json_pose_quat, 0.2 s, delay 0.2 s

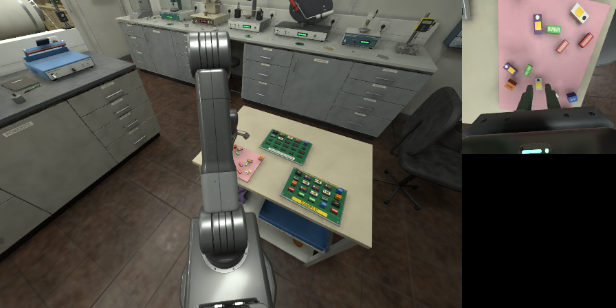R 540 -62 52, 0 0 -100, -91 41 0, 25. Base. Camera -90 -7 737, 66 -6 -75, -9 -100 0
{"arm": {"position": [0.540, -0.062, 0.052], "rotation": [0.002, -0.544, 0.839, -0.001], "gripper": 0.025}, "base": [0.000, 0.000, 0.000]}

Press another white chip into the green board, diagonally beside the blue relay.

{"arm": {"position": [0.540, -0.062, 0.031]}}
